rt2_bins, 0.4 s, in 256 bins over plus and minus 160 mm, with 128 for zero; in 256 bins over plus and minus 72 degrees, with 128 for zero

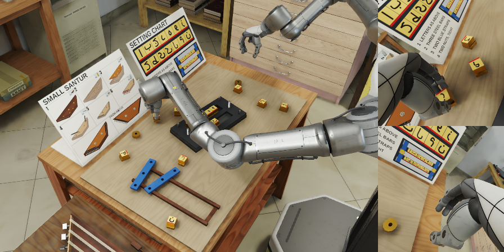R 624 -257 962, 0 0 -100, 96 -29 0, 40, tips 14 23 134, 26 79 135, 7 79 135, -11 43 71. L 818 207 874, 0 1 -100, -66 75 0, 20, tips 15 -31 134, 25 -68 135, 6 -67 135, -11 -44 66. Base. Camera 163 1063 1843, 36 -62 -70, -86 -50 0

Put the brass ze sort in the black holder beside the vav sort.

0 128 128 128 128 128 128 155 128 128 128 128 128 128 128 128 128 128 128 128 109 111 167 127 128 96 242 128 127 128 128 128 128 128 128 128 128 127 126 128 128 128
